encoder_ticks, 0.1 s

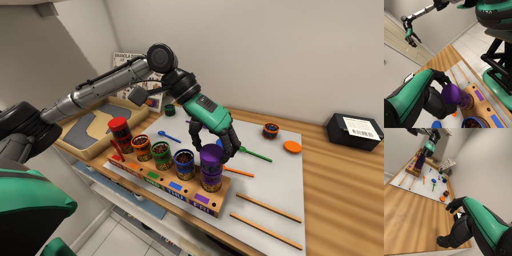R joints 95 78 -73 78 134 -83 -65, 496 -388 213, 8 24 -97, 36 90 25, 69, tips 15 5 124, 24 89 125, 6 89 126, -10 40 66, -21 40 59. L joints 79 68 -55 124 115 -76 -34, 368 135 174, 0 -2 -100, 0 100 -2, 49, tips 14 -15 124, 25 -79 125, 5 -79 125, -10 -42 56, -22 -41 51. Torso joints 235. Base. Head 29 31. Camera 139 43 439, 67 41 -61, 48 -88 -6
3130,2935,1219,2934,3573,1100,1304,69,15,5,124,24,89,125,6,89,126,-10,40,66,-21,40,59,2941,2818,1418,3463,3356,1183,1663,49,14,-15,124,25,-79,125,5,-79,125,-10,-42,56,-22,-41,51,235,0,0,2048,2374,2402

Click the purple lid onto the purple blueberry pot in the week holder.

3130,2934,1220,2934,3573,1100,1305,69,15,4,124,24,89,125,7,89,126,-10,40,66,-21,40,59,2927,2824,1413,3468,3346,1196,1653,34,20,-67,103,21,-50,118,5,-52,116,-11,-42,56,-22,-41,51,235,0,0,2048,2374,2402
